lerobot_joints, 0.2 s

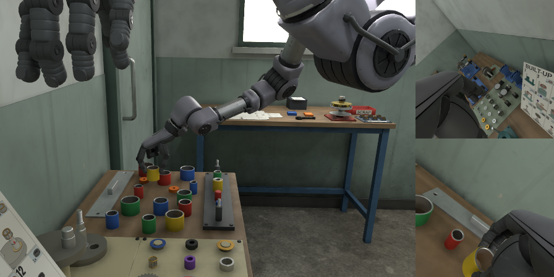R joints -19 35 93 6 -42 46, 384 -524 77, 3 -2 -100, 88 -48 4, 32, tips 14 24 124, 23 71 125, 5 72 126, -12 41 57, -27 39 52. L joints 59 -7 78 144 110 -146, 679 184 465, 0 0 -100, -65 -76 0, 96, tips 15 12 123, 26 -105 124, 5 -106 125, -16 -106 122, -40 -102 103. Torso joints 603. Base. Camera 731 492 484, -45 -85 -27, -88 47 2
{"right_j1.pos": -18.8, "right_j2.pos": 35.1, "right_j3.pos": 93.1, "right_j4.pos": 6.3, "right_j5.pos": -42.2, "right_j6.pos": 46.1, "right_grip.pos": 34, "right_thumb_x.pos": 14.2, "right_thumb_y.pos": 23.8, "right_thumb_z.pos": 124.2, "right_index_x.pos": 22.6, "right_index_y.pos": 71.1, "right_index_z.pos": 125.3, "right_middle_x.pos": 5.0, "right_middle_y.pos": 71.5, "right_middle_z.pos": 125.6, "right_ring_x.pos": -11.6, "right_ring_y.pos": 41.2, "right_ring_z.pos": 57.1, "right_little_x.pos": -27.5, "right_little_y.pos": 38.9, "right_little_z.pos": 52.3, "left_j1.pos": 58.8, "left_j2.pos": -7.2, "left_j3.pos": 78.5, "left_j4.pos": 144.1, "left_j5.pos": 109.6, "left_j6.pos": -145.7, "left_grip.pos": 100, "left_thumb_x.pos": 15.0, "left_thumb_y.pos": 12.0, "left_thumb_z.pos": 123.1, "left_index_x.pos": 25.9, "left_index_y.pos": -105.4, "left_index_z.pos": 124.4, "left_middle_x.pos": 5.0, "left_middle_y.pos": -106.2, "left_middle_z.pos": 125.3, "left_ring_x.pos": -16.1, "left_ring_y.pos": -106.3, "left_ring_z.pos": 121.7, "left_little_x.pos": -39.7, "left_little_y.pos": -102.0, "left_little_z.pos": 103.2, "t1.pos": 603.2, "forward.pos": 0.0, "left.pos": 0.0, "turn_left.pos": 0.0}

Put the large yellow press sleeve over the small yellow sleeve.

{"right_j1.pos": -29.0, "right_j2.pos": 36.1, "right_j3.pos": 102.1, "right_j4.pos": 0.1, "right_j5.pos": -42.4, "right_j6.pos": 54.9, "right_grip.pos": 18, "right_thumb_x.pos": 19.3, "right_thumb_y.pos": 63.5, "right_thumb_z.pos": 107.3, "right_index_x.pos": 20.7, "right_index_y.pos": 50.4, "right_index_z.pos": 119.3, "right_middle_x.pos": 5.0, "right_middle_y.pos": 50.3, "right_middle_z.pos": 117.5, "right_ring_x.pos": -11.5, "right_ring_y.pos": 41.8, "right_ring_z.pos": 55.7, "right_little_x.pos": -27.4, "right_little_y.pos": 39.5, "right_little_z.pos": 51.0, "left_j1.pos": 58.8, "left_j2.pos": -7.2, "left_j3.pos": 78.4, "left_j4.pos": 144.1, "left_j5.pos": 109.5, "left_j6.pos": -145.7, "left_grip.pos": 100, "left_thumb_x.pos": 15.0, "left_thumb_y.pos": 12.0, "left_thumb_z.pos": 123.1, "left_index_x.pos": 25.9, "left_index_y.pos": -105.4, "left_index_z.pos": 124.4, "left_middle_x.pos": 5.0, "left_middle_y.pos": -106.2, "left_middle_z.pos": 125.3, "left_ring_x.pos": -16.1, "left_ring_y.pos": -106.3, "left_ring_z.pos": 121.7, "left_little_x.pos": -39.7, "left_little_y.pos": -102.0, "left_little_z.pos": 103.2, "t1.pos": 603.2, "forward.pos": 0.0, "left.pos": 0.0, "turn_left.pos": 0.0}
